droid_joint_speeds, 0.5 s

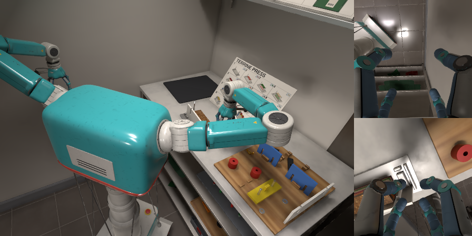R joints 72 95 -65 121 -78 85 67, 369 -393 156, 0 0 -100, -91 40 0, 34, tips 0 -24 123, 24 0 123, 0 24 123, -24 0 123. L joints 40 135 -50 127 -59 68 103, 250 505 189, 0 0 -100, -7 100 0, 89, tips 0 51 123, 51 0 123, 0 -51 123, -51 0 123. Torso joints 437. Base. Camera -486 -428 831, 74 25 -62, 36 -93 6

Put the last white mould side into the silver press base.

[-0.33, 0.78, -0.13, -0.12, 0.20, -0.33, -0.33, 0.73, 0.000, 0.000, 0.000, 0.000, 0.000, 0.000, 0.000, 0.000, 0.000, 0.000, 0.000, 0.000, 0.00, 0.00, 0.00, 0.00, 0.00, 0.00, 0.00, 0.29, 0.000, 0.000, 0.000, 0.000, 0.000, 0.000, 0.000, 0.000, 0.000, 0.000, 0.000, 0.000, 0.000, 0.000, 0.000, 0.000]
